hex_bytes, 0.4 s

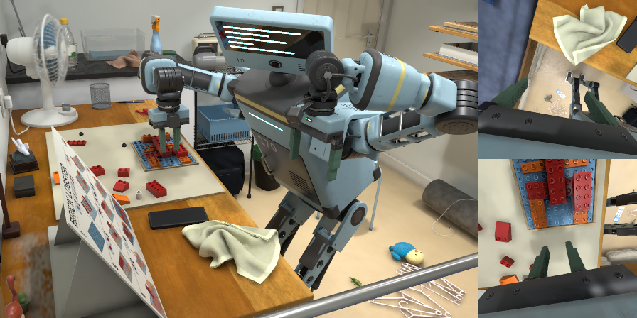R -184 551 1251, 0 100 1, 87 -1 50, 33. L 179 418 886, 0 100 0, -55 0 83, 110. Base. Camera 645, 2 42 91, 100 -5 0

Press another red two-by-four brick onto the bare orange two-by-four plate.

4915278638058026E0B44800800800800800800000800800800
